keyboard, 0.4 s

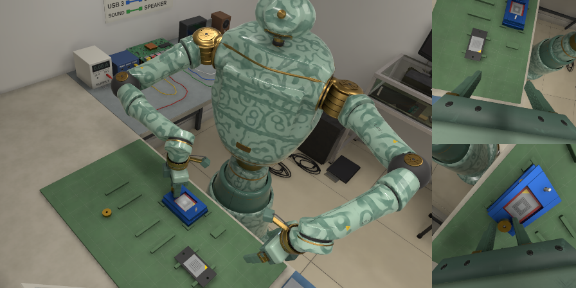R -18 876 717, -1 100 1, 28 1 -96, 37. L 226 793 477, -36 87 35, 69 -1 73, 93. Base. Camera 935, 9 68 73, 99 -13 0

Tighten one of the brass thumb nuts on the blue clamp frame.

R> a1 r1 q44 z5
